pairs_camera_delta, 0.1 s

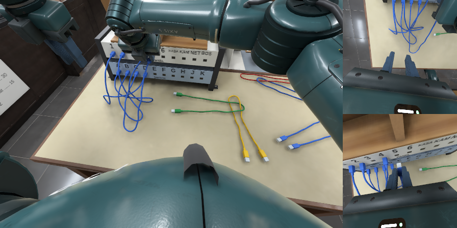R -78 -198 514, 10 3 99, 99 12 -10, 13. L -236 -132 359, 6 45 89, 95 25 -20, 30. Base. Head 8 52. Camera 463, 0 -62 -79

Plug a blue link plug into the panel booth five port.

R: position x=+0 y=-4 z=+19 rotation rx=+0.3 ry=-0.3 rz=-0.1 grip=-13 | L: position x=-1 y=+2 z=-4 rotation rx=-1.5 ry=-0.1 rz=+0.7 | base forward=+0 left=+0 turn_left=+0.0
